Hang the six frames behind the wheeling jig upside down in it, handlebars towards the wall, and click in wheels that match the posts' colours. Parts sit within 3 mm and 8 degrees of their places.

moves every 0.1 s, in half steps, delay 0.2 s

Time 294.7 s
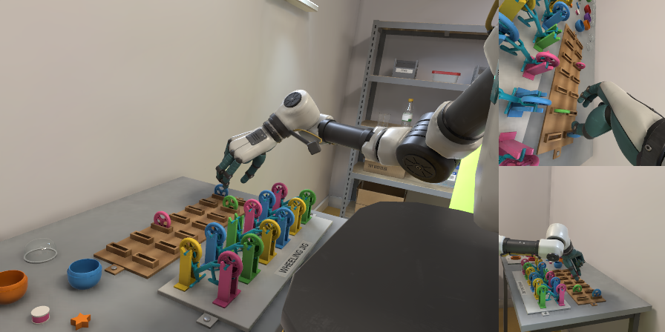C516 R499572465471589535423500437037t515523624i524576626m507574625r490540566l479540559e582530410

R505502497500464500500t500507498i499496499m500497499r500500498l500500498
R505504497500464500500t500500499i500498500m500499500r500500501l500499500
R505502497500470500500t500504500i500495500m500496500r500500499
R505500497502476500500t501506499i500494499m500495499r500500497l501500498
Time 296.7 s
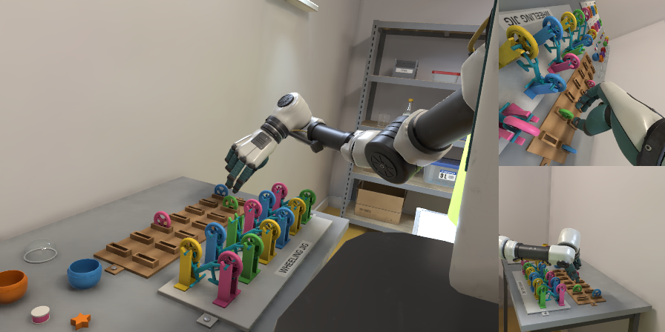C516 R500574465459589521455500411017t515531624i523562626m507563625r490540566l478539560e572534415

hold
hold
R497516495500500502500
R495532493t500506500i500495500m500496500
R497540493
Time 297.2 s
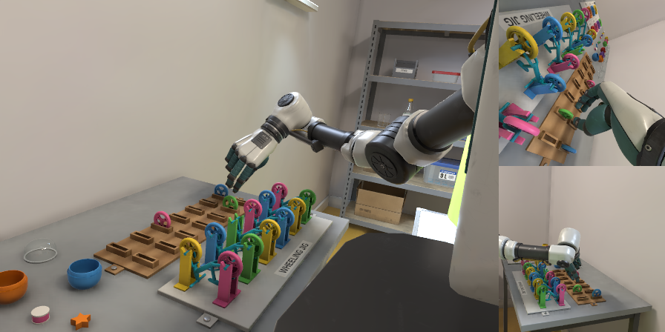C516 R500574465459589521455500411017t515531624i523562626m507563625r490540566l478539560e572534416

R501532496i500494500m500495500
R501518496t500505500i500494500m500495500
R501506496t500504500i500494500m500495500
Rt501500500i500499499m500495500
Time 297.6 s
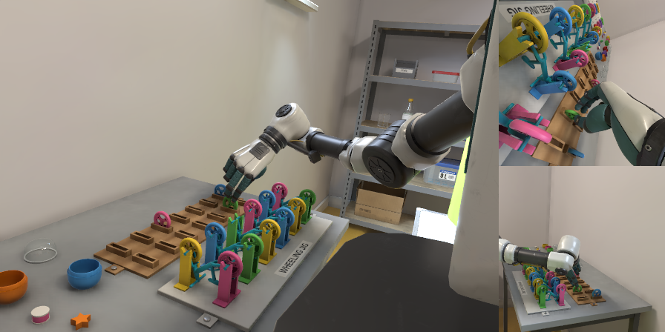C516 R500580464458588521455500411008t515535624i523558626m507559625r490540566l478539560e570536414

Rt501505498i499496498m500499499
Rt502513496i499494498m499497498r500501498l501501498
Rt502520493i498491497m499495497r500500497
Rt502520492i498490496m499492496l501500497
